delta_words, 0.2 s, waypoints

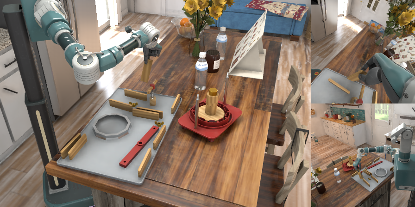R -54 696 1403, -21 98 7, 34 0 94, 0, tips 14 37 124, 16 57 126, 6 44 63, -10 42 56, -22 41 51. Base. Camera 904, -1 56 83, 100 2 0

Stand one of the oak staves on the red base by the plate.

R right 17 up 45 near 10 cw 9 tipright 1t501511497i502489496m500500500r500500500l500500500 B500500500
